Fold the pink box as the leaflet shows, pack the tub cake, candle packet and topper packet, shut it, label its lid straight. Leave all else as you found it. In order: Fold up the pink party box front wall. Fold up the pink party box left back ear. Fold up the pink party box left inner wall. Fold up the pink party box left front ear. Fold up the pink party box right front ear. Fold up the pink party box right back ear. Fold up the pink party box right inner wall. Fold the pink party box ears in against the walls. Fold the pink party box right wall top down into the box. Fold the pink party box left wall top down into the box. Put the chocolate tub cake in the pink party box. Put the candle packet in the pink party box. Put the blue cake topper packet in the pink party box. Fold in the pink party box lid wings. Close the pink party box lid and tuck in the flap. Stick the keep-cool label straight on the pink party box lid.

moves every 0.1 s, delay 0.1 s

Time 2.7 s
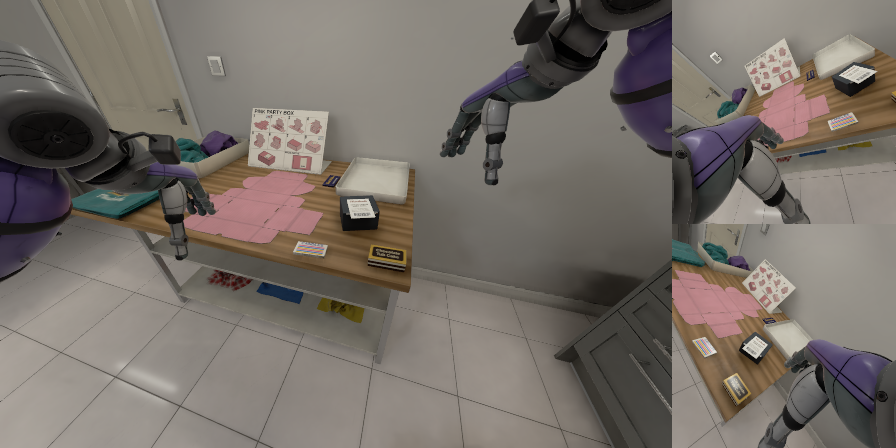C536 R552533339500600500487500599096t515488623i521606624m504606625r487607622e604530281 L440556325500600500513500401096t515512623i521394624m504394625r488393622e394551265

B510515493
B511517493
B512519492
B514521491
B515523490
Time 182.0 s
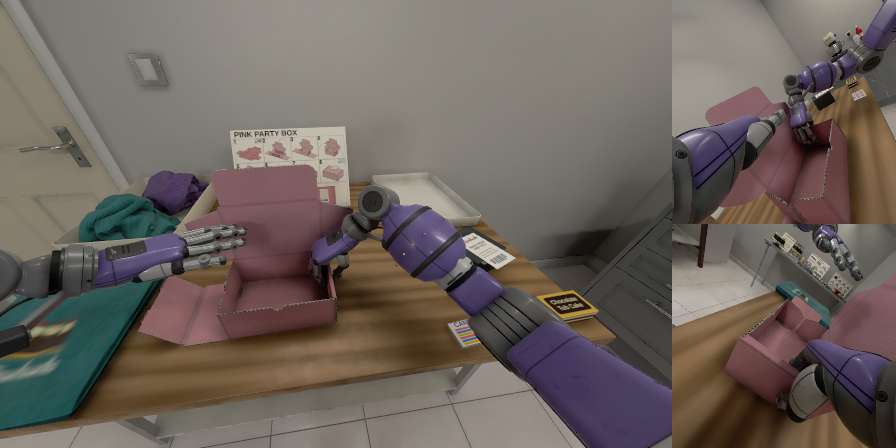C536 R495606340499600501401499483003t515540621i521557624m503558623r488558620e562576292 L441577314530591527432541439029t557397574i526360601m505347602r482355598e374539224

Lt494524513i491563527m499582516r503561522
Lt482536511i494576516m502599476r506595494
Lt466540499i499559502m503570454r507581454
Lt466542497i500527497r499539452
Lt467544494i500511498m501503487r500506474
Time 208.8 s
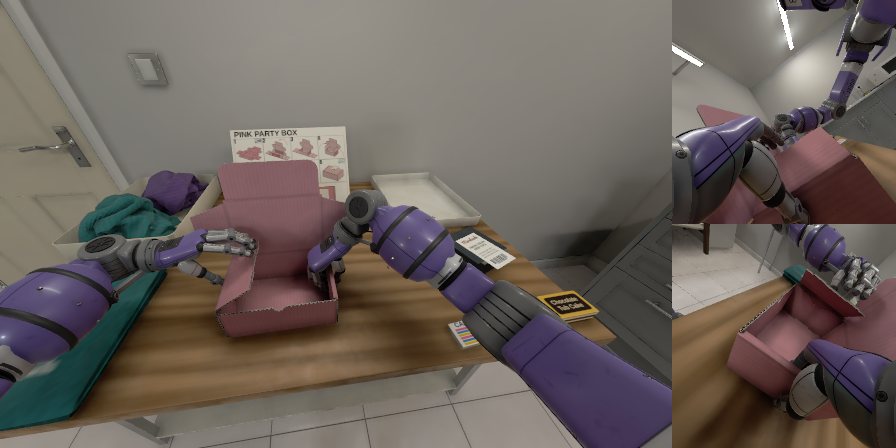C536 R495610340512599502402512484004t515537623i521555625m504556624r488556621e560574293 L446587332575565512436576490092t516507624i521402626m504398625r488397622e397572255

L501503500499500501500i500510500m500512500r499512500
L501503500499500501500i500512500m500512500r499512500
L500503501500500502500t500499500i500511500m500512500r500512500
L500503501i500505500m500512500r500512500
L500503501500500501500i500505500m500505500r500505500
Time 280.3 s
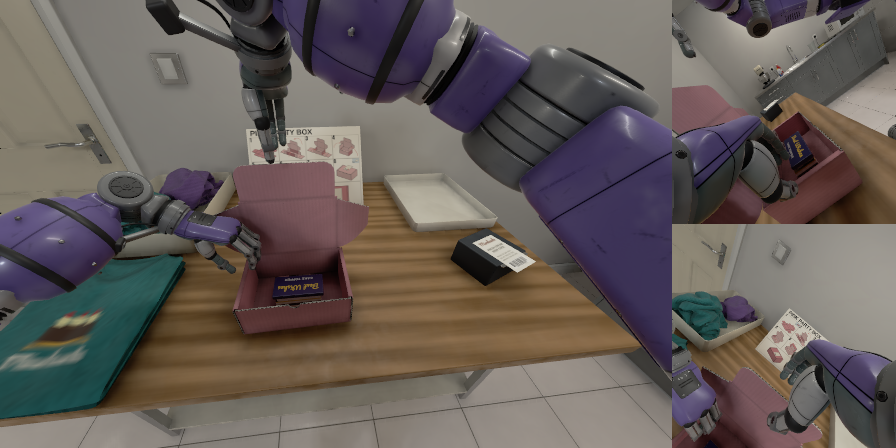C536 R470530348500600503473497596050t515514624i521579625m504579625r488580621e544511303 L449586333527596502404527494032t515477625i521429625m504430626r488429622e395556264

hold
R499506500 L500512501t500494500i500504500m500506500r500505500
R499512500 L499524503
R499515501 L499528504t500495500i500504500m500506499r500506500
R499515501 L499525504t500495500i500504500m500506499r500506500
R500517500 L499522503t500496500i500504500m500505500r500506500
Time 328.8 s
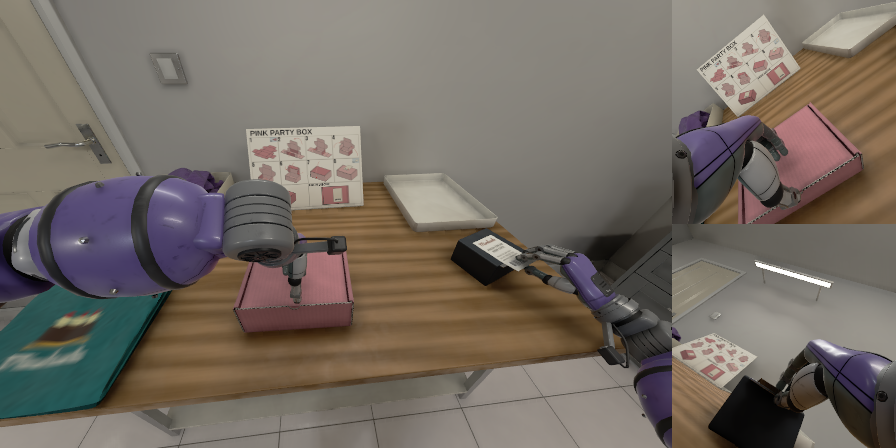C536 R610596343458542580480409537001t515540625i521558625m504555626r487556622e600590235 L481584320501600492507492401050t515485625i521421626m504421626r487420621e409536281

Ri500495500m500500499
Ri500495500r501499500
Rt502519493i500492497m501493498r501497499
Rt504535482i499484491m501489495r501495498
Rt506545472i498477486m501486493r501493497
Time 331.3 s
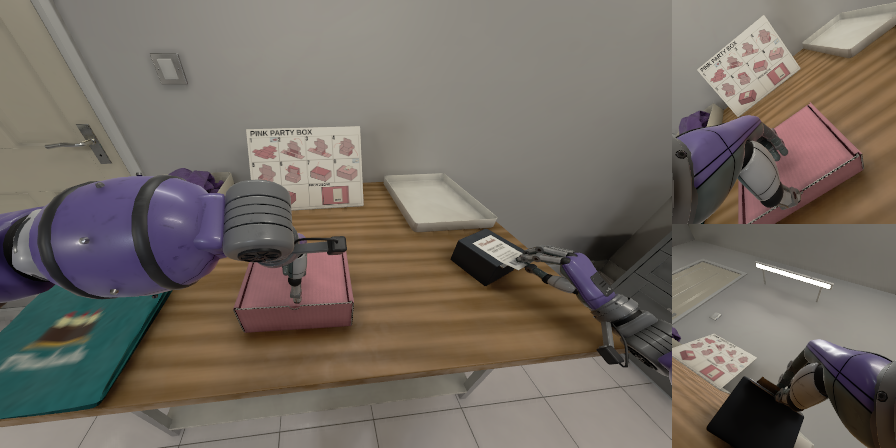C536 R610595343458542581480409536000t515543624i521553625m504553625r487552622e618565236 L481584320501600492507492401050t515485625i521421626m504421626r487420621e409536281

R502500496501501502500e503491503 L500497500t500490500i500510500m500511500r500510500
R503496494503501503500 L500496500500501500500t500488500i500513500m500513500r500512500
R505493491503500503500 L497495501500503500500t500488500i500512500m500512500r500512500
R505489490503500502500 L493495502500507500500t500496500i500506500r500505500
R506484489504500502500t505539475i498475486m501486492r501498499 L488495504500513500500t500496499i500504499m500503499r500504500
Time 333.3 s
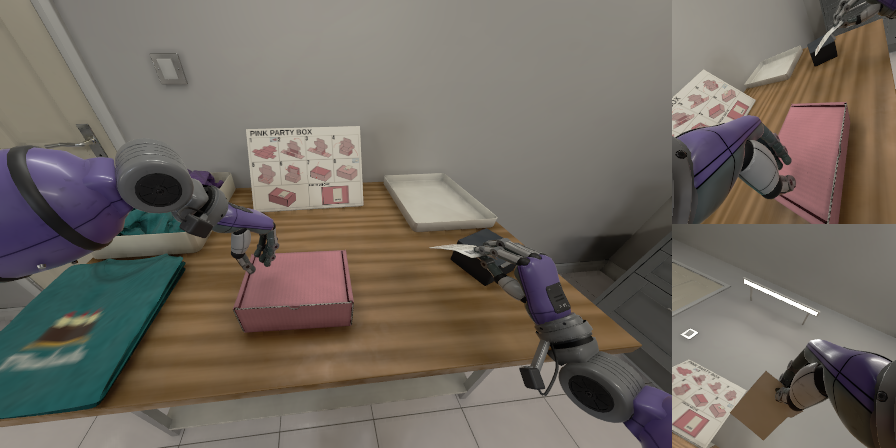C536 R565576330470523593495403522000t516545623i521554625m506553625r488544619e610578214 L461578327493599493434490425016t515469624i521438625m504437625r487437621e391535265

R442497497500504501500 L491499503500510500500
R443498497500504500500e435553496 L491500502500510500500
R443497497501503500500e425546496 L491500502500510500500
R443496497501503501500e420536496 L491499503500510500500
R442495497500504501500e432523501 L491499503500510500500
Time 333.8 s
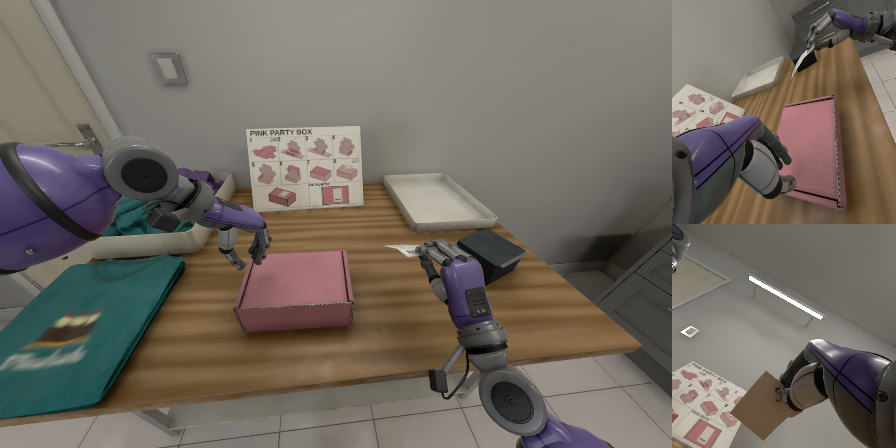C536 R535574328479522595498402522000t516545623i521554625m506553625r488544619e571605211 L456577328492600494421490440016t515469624i521438625m504437625r487437621e390535264

R442496497500504501500e453514509 L491499503500509500500
R444498498500504501500t505536478m499484491e471509516 L492499503499508500500
R444500498500504501500e480507523 L495499502499507500500
R444503497500504501500e484505528 L498499501
R446506497500504500500e483504531
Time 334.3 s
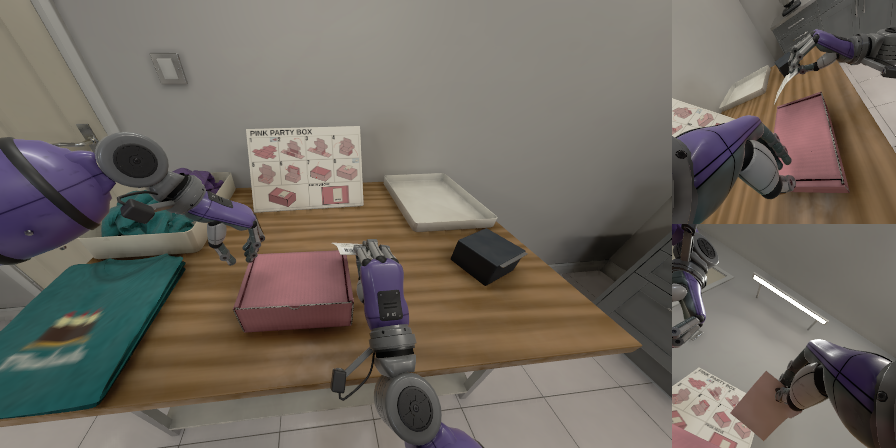C536 R507573327486521597502402522000t516545623i521554625m504553625r488544619e555610217 L452577329492599495413490452016t515469624i521438625m504437625r487437621e391536264

R445507497500504500500e478502533 L500500500
R455506497500503500500e476501524
R476503498500502500500e485500511
Re495500502
hold
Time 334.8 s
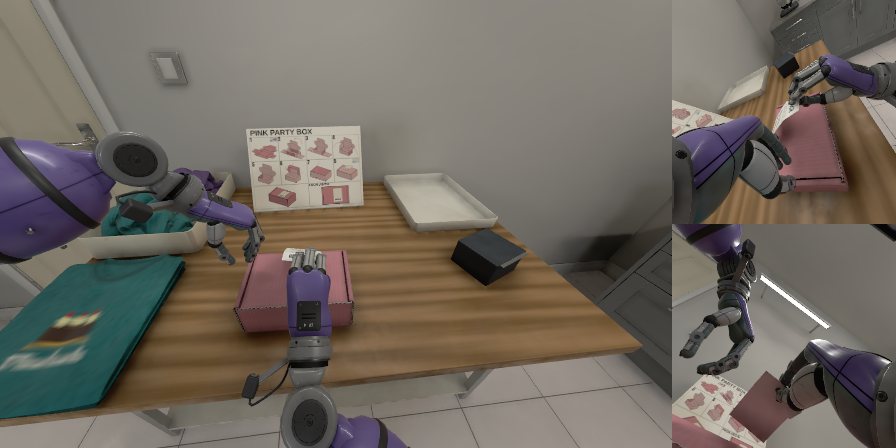C536 R484575325494521598504402521000t516545623i521554625m503553625r488544619e545611230 L452577330491599495413490452016t515469624i521438625m504437625r487437621e391536264

L500500500
R500501500500499499500 L503500501
R500504501501499495500 L511502503
R500507502501498492500 L518503505500500501500
R500507503500498490500 L520503506
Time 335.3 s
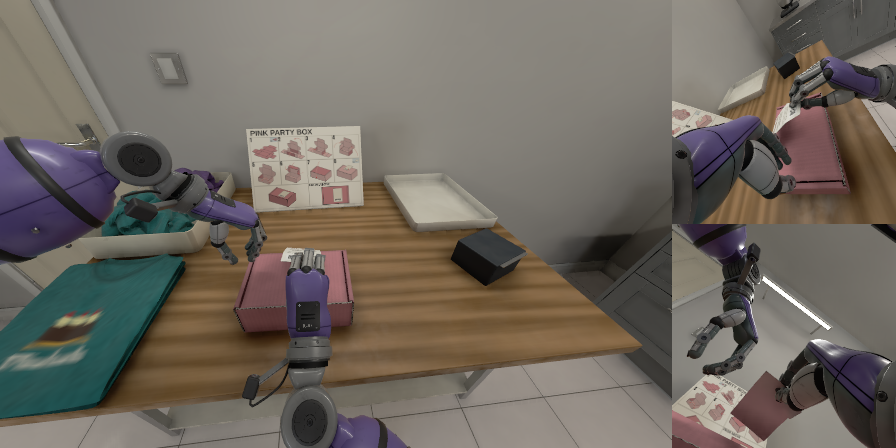C536 R484576325493521598501402521000t516545623i521554625m503553625r488544619e546611231 L454577330492599495413490452016t515469624i521438625m504437625r487437621e392536266

R501508502499498491500 L521503507
R500511499496499494500e510500502 L523505508
R500512496492499497500e509499503 L525508510
R501512496490500499500t505535479i498473485e506499501 L525509510
R500511496488500499500e504500501 L525509508
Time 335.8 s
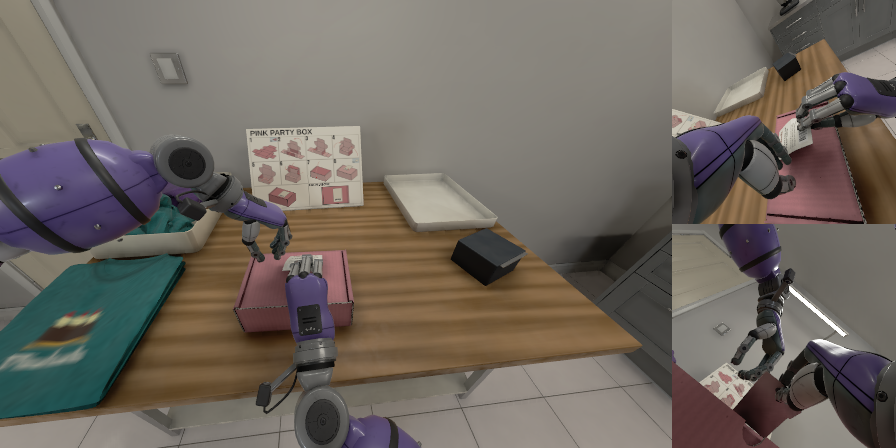C536 R484582325493527596488404526000t516545623i521554625m503553625r488544619e551611231 L466580334491599494413489452016t515469624i521438625m504437625r487437621e399537273

R500510496488500499500e503500503 L524509506
R500509496487500499500e503500506 L523510505
R501508498485500499500e501499509 L518512504
R500507499485500499500e499499510 L512511502
R499504499 L506505501
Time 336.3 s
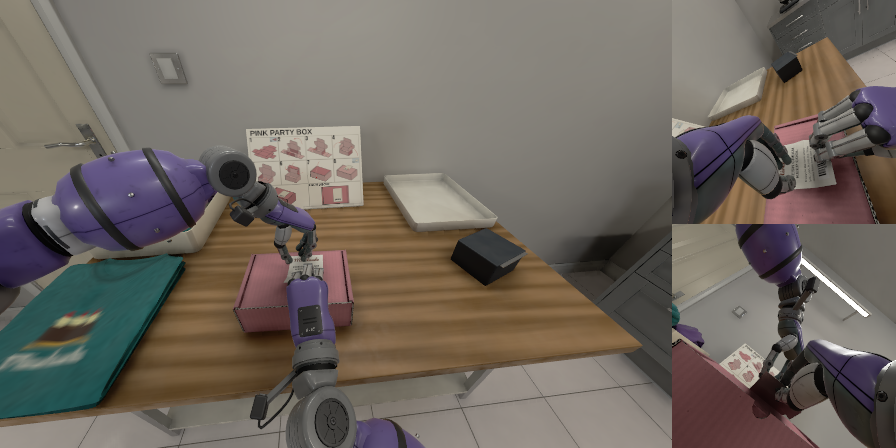C536 R484588323494549587486413548000t516545623i521554625m503553625r488544619e552611234 L478585338490599494413489452016t515469624i521438625m504437625r487437621e408539280

hold
R500501500499500500500t504535479r501497499
hold
hold
L500505500
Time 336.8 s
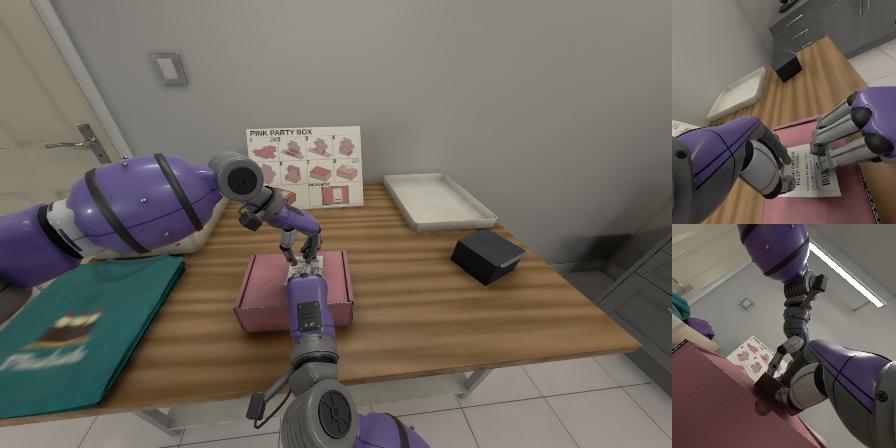C536 R484589323494556583486418555000t516545623i521554625m503553625r488546620e552611235 L480586338491599495413489452016t515469624i521438625m504437625r487437621e409540280

Rt504535480r501496498 L500510500
L500512500
L500511499
L500508496e497500498
L499508491
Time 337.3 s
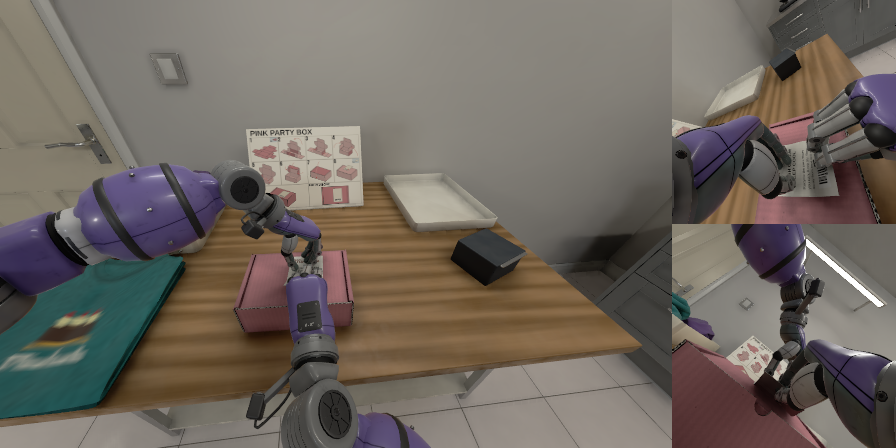C536 R484589323494556583486418555000t516544624i521554625m504552625r489545620e552611236 L480590338491599495413490452016t515469624i521439625m504437625r487437621e409542280

L499508488i500498500
L500510487i501497501
L500510490499501501500
R501500501t503536479i498475486r501494497
Li501495502
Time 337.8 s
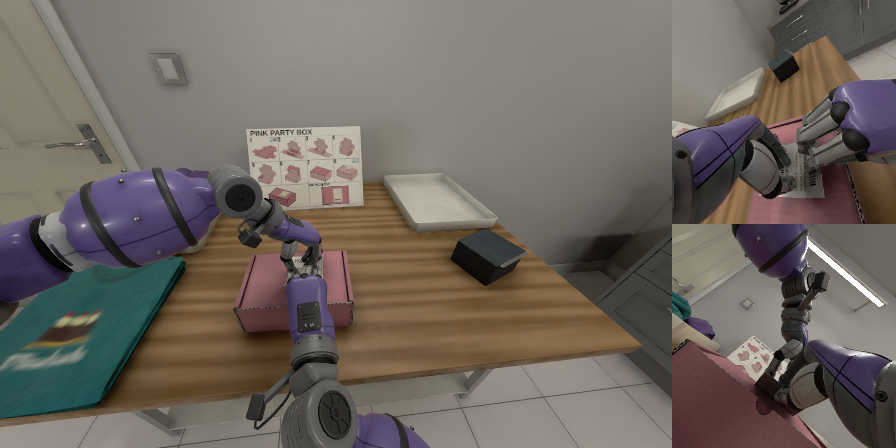C536 R484589323494556582485418555000t516544624i521553625m504551624r488547620e552611235 L481590334492600496413491452015t515469624i520441624m504438625r487437621e406542279

Rm501487492r501491495 Li501494502m500500501
Rt502529485i499481490m501490494r501493496
R501498500t500510496i500493497m500496498r501498499e503499504 Li501493503
R501497500t500499500i501500500m499500500r501501500e505499508 Li501492503
Rt500499500i501501500m500501500r500501500e505499508 Lm500499501
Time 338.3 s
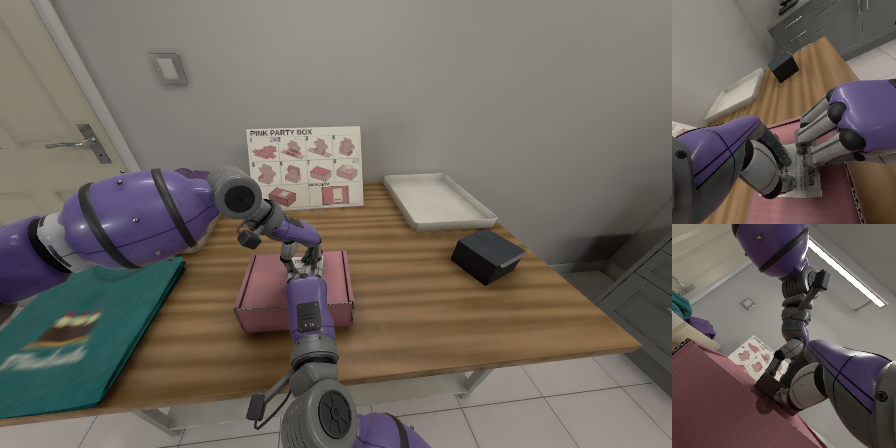C536 R484589323494556582485418555000t516543624i520553625m504552625r487548621e553611236 L481590334492600496413491452015t515469624i521441624m504438625r487437621e406542278

R500496500t499499500i500502500m499502500r500502500 Li501491502
R500496500t499500499i500503500m499503500r500502500e502499505 Li501490502
R500496499t499495499i500506500m500506500r501507500
R500496499t498490498i500511500m500510500r500512500 Li501489503
R500496499t497490498i500508500r500512501 Lm500498502
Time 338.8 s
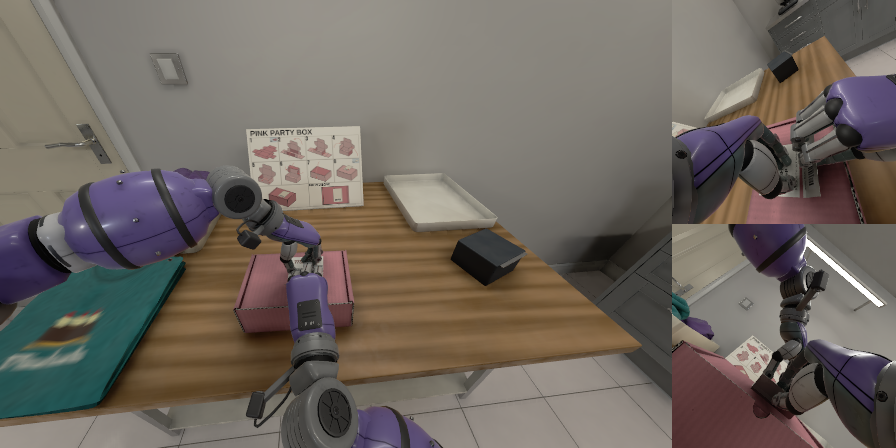C536 R484588323494556583486418555008t517534625i521558625m504557624r488554621e554610239 L480591334492600496412491452015t515469624i521440625m504438625r487437621e406542278

R500496499i500504501m500506501 Li501489503
R500496498t496497499r500504500
Rt496499499 Li501489502
Rt496501500
R501498499t497503500 Li501488502m499497501
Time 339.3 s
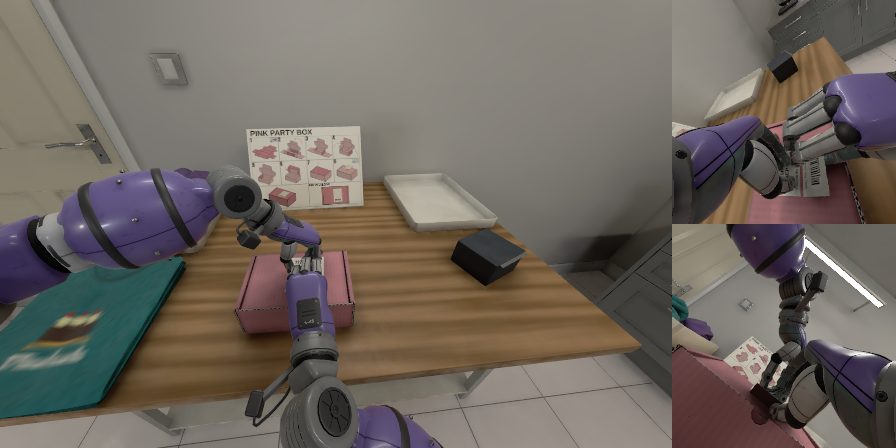C536 R484587323494556583486418555025t516525624i521565626m504564625r488565621e554610240 L481590334492600496412491452015t515469624i521439625m504439625r487437621e406542278

Rt497504500
hold
Rt497503500 Lm500496502
Li501488503
Rt498502500
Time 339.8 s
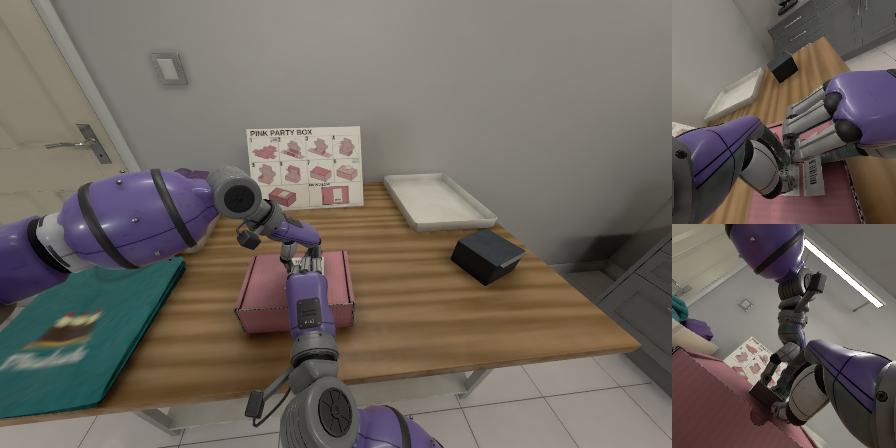C536 R484587323494556583486418555021t515528624i521565626m504564625r488565621e554610240 L480590334492600496412491452016t515469624i521439625m504438625r487437621e406542279

Rt498502500
Li500488502
hold
R500500500t499501500 Li500487502
R501500496
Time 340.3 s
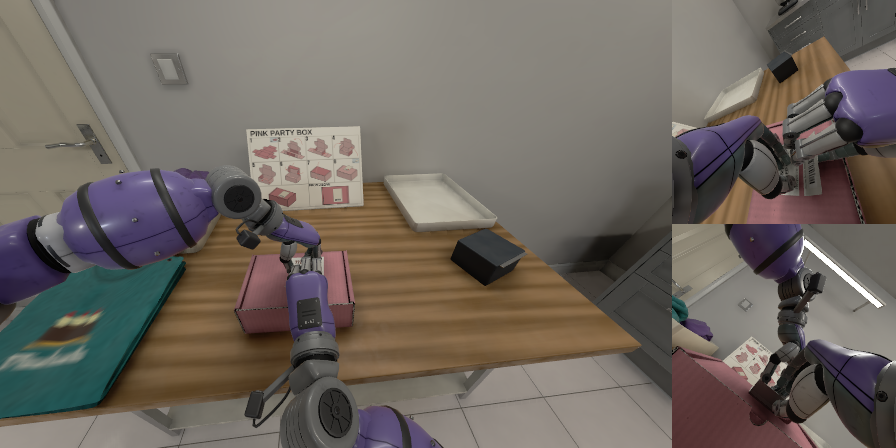C536 R484587323494556583486418555019t514530624i521565626m504564625r488565621e554610240 L480590334492600496412491452016t515469624i521438625m504438625r487437621e406542279

R501499491
R501498488t499502499
R501498486t500502499
R501500488
R500500491t501499500 Lm500496501
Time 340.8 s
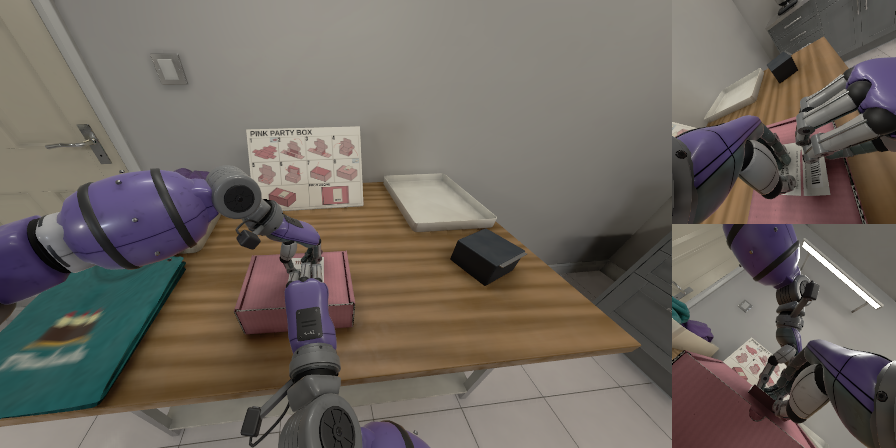C536 R484586317494556583486418555019t514530624i521565626m504564625r488565621e555611236 L480590334492600496412491453017t515469624i521437625m504438625r487437621e406542279

R500500495t501499500
hold
R500500501 Li501489502
hold
Lm500497502
hold
R500501502
Li501490503
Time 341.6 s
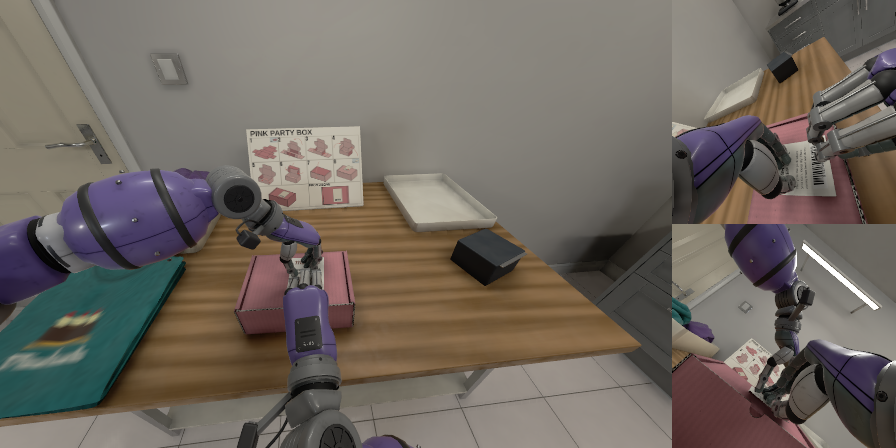C536 R484586315494556583486418555020t515529624i521565626m504564625r488565621e554611235 L480590334492600496412491452017t515469624i521437625m504437625r487437621e406542279

Lm500497502
hold
hold
R508495500t500497500i500502500m500503500r500503500 L499509502
R516489499t500492500i500508500m500508500r500508500 L500508504
R521488501t500487500i500513500m500513500r500513500 L500507506499499501500i500489501
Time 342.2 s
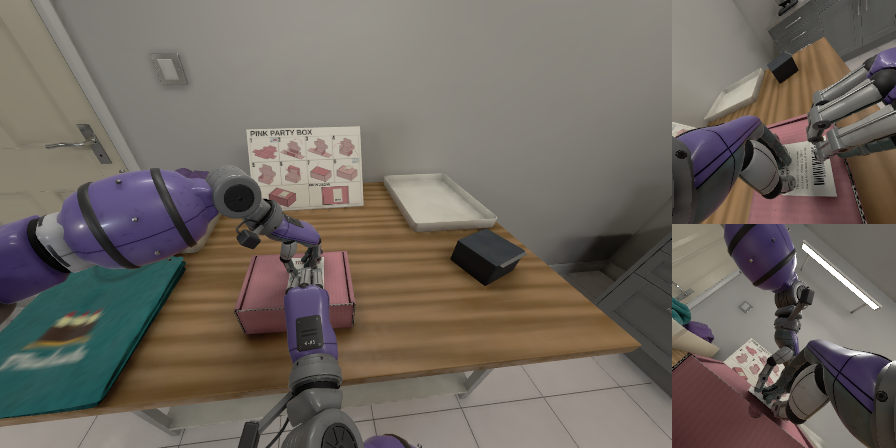C536 R486585315494556583486418555021t515529624i521565626m504565625r488566621e556611235 L480590334492600496412491453016t515469624i521438626m504437626r487437621e406542279

R526489506t500484500i500516500m500516500r500514501 L499506508m500497501
R532491512t500482500i500517500m500517500r500516500 L499506509
R536493517i500513500m500512500r500513500 L499506509
R537494519 L499506508i500492502
R538494519 L498506507i500493502
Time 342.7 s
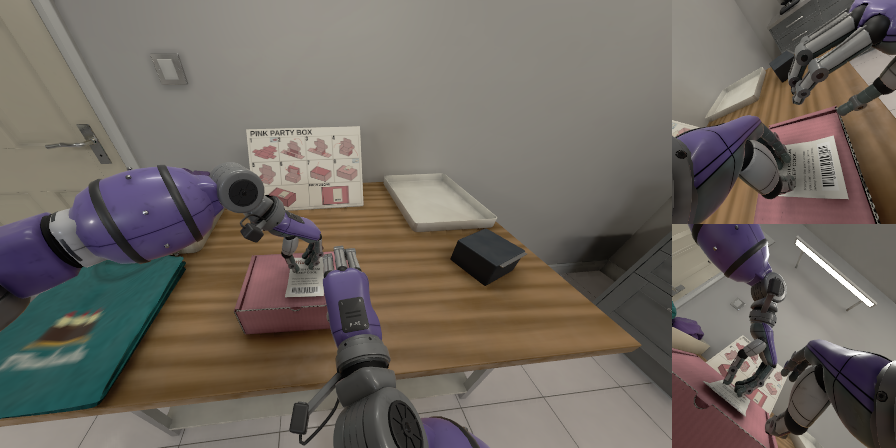C536 R503579320494556583486418555069t515505624i521589626m504589626r488589622e573606238 L481590338492600495413491452018t515469624i521435626m504437626r487437621e409542280

R534497519499500501500 L498506500
R530500518498500502500 L499507493i500494501m499498500
R529502515497500501500 L500507488i500495501
R529502512497499501500 L500507485i500497501
R529502510498499502500 L501507483m500502499
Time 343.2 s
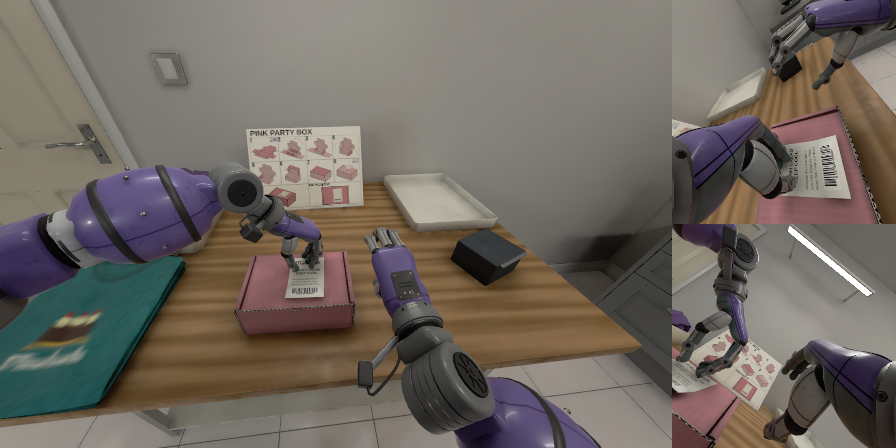C536 R519578328493558581487419557072t515504624i521591626m504590625r488591622e588599240 L480590336492600496413491451020t515469624i520433626m504435626r487437621e407542279

R526502508498500502500 L501508484i501499500
R522501505498500501500e519485494 L500508484i501500500
R518501503498500501500e516487494 L500508484498500502500i502501500
R517501502498500501500e515487494 L500507484i501501500e495498496
R517501502498500501500e514486494 L500507484i501501500e495498496
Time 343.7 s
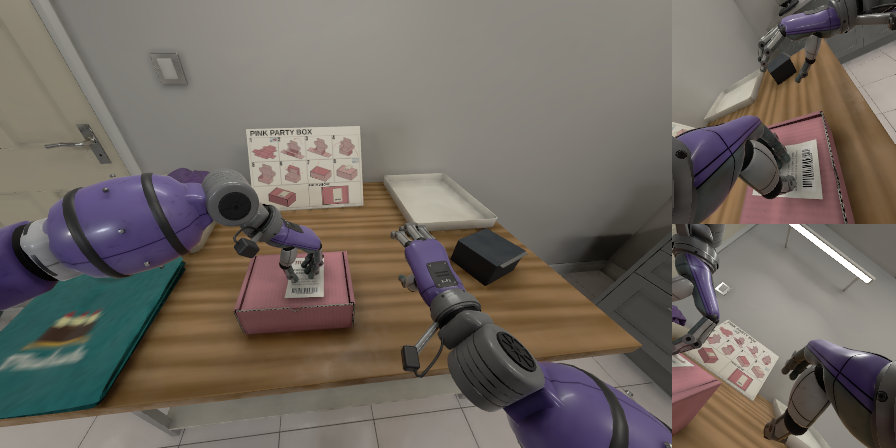C536 R533579331490561578489421560072t515504624i521591626m504590625r488591622e603587237 L481590328492600496413491451018t515469624i521435626m504437625r487437621e403541276

R517501503 L500506484
R517502503498500501500 L500506484i501500500
R517502503 L500506484
R515501502498500501500 L500506485
R509501501 L500505490
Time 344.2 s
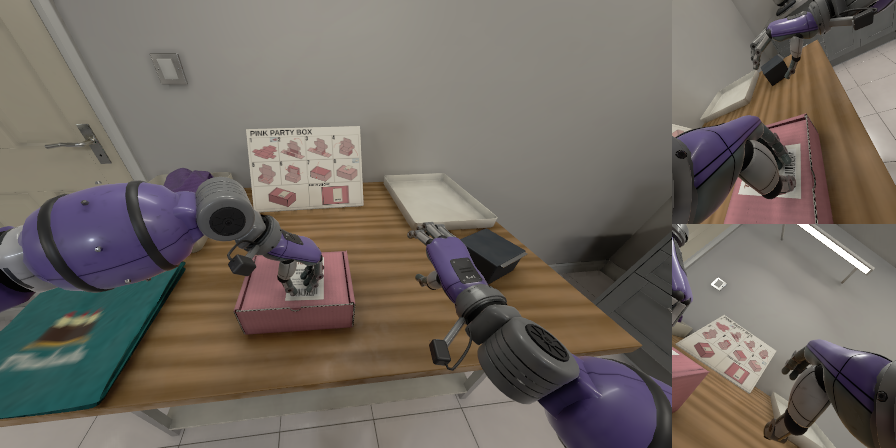C536 R541580333488563576490423563072t515504624i521591626m504590625r488591622e609581235 L482591321492600496413491451016t515469624i521438625m504437625r487437621e401541274

hold
Li500497502m501500501
hold
hold
Li500496501
Lt500503501i500493501m500497501r500497500
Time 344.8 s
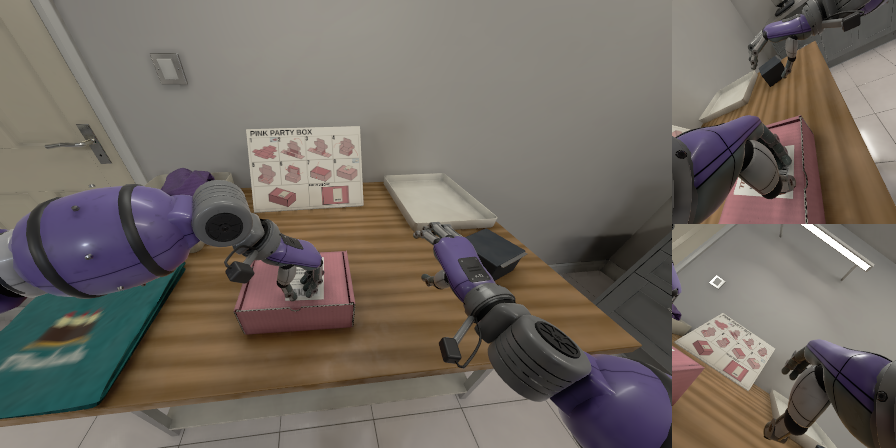C536 R544580333488564576490423563072t515504624i521591626m504590625r488591622e611578234 L482591319492600496413490451015t515469624i521439626m504438625r487437621e400541274

L499502498t500508500i501486500m500490500r500492500
L499499498t500513500i501478500m500484500r500488500
L500495499t500516500i501472499m500481500r500487500
L499492500t500518500i500471497m500477499r500485500
L494485499t500515500i499485499m500485500r500484500
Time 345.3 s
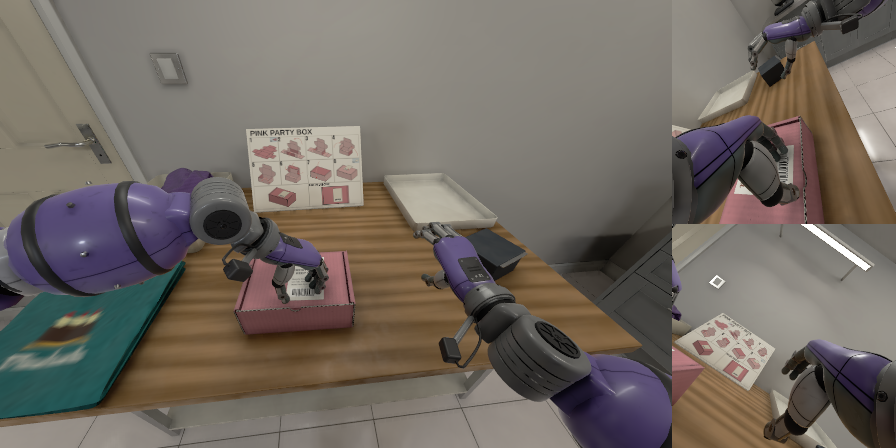C536 R544580333488564576490423564072t515504624i521591626m504590625r488591622e611578234 L482589319491599495413490451053t515484625i522413625m504419625r487423622e400541274

L485480498i499499501m500494500
L469481497501499499500i500507502
R500500500 L455485496501497498500i500506501e470492468
L448487494501497497500e469493462
L448488494501497498500e473496462
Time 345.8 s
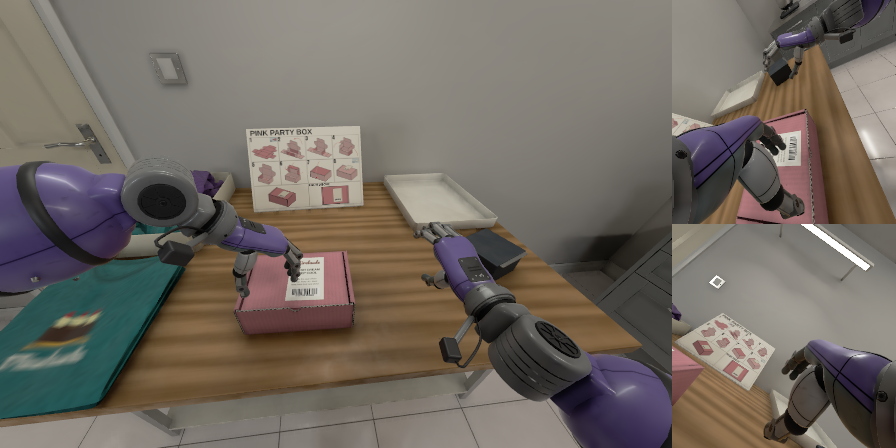C536 R544580333488564576490423563072t515504624i521591626m504590625r488591622e611578234 L466580317493600496414492449072t515496624i521409625m504409625r487409622e391537265

L449488494501497498500e478496463
L447487495501497498500
L447488495501497498500
L447488494501496498500
L449488494501497498500
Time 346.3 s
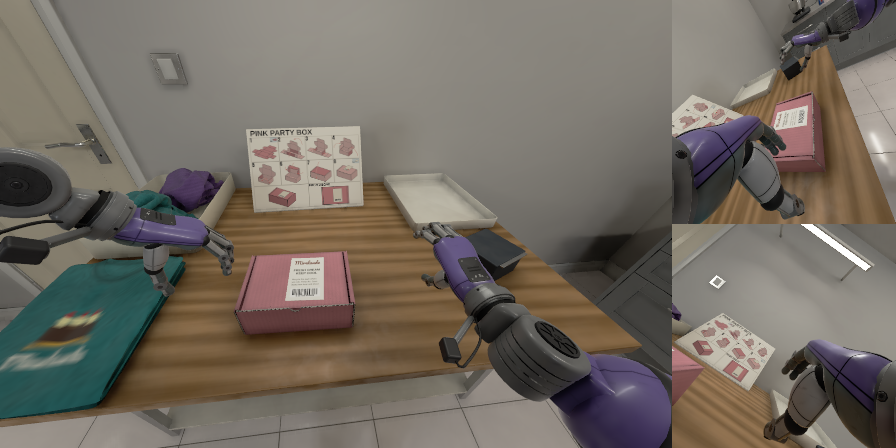C536 R544580333488564576490423563072t515504624i521591626m504590625r488591622e611578234 L437573314498600499417498444072t515497624i521409625m504409625r487409622e379535244

L452489495501497498500
L469493497
L489498499
hold
hold
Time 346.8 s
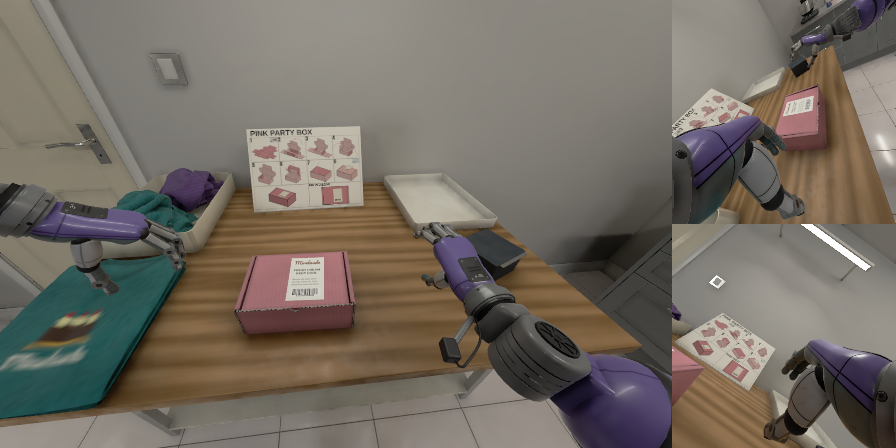C536 R544580333488564576490423564072t515504624i521591626m504590625r488591622e611578234 L421570312500600500419500441072t515497624i521409625m504409625r487409622e375534232

hold
hold
hold
hold
hold
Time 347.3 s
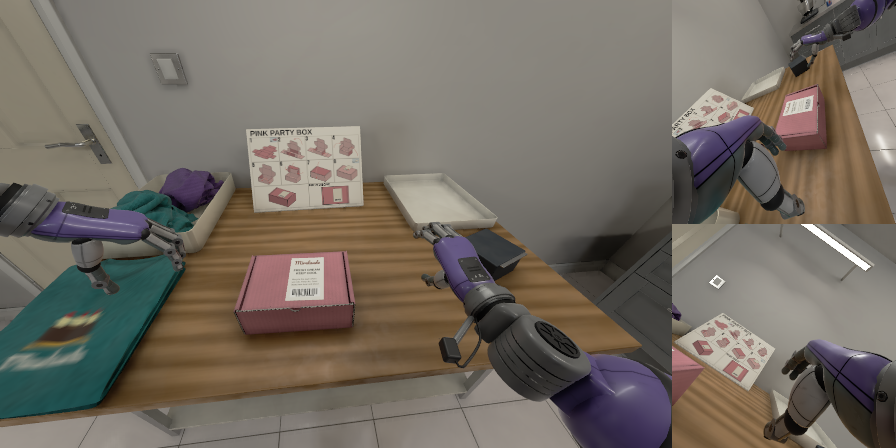C536 R544580333488564576490423564072t515504624i521591626m504590625r488591622e611578234 L421570312500600500419500441072t515497624i521409625m504409625r487409622e375534233

hold
hold
hold
hold
hold
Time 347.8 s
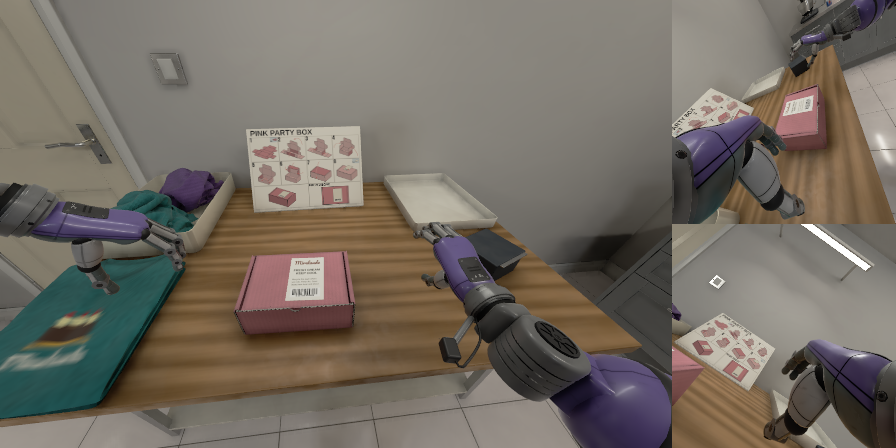C536 R544580333488564576490423563072t515504624i521591626m504590625r488591622e611578234 L421570312500600500419500441072t515497624i521409625m504409625r487409622e375534233

done
